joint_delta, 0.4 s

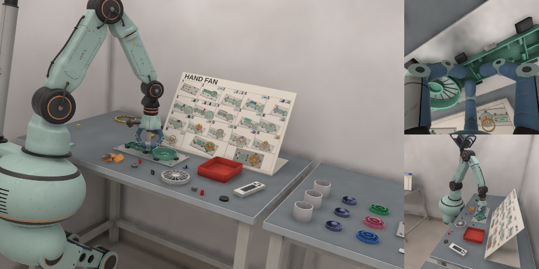R joints 24 15 127 9 28 -63, 315 -156 18, 0 -1 -100, 86 51 -1, 21, tips 0 -18 130, 19 11 132, -14 6 130. Torso joints 168. Base. Camera -1092 -1137 646, 84 44 -30, 49 -87 9

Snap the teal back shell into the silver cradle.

R512488503522509479532t500480509i499500500m479519508 B500500500
